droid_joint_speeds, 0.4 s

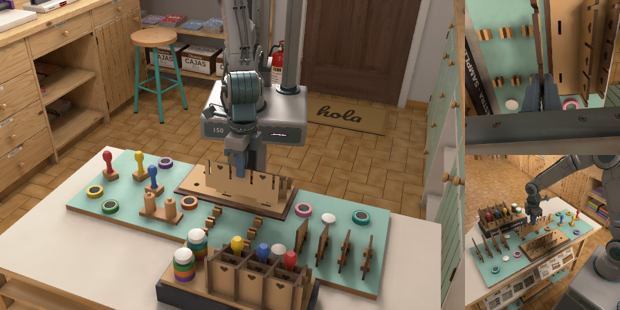R joints 8 26 18 107 -11 48 -61, 537 56 955, 0 0 -100, -97 23 -1, 5. Torso joints 506. Base. Camera 1424 162 1592, -83 -12 -55, -14 99 0

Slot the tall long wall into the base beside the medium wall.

[-0.03, -0.09, 0.01, 0.30, -0.01, -0.21, 0.08, 1.00, 0.000, 0.000, 0.000, 0.000]
